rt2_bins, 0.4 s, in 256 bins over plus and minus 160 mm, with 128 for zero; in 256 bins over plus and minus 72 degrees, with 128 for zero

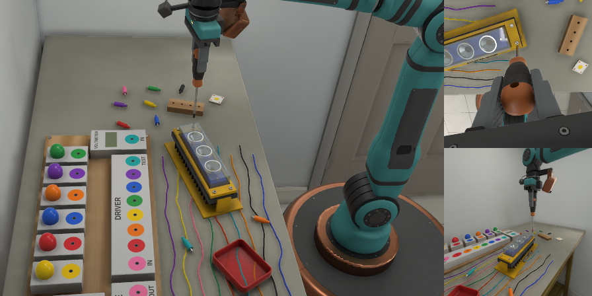R 603 -30 251, 0 0 -100, 21 -98 0, 30. Camera 772 1084 971, -17 -74 -65, -99 13 10

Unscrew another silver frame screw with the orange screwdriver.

0 127 129 112 128 128 128 206
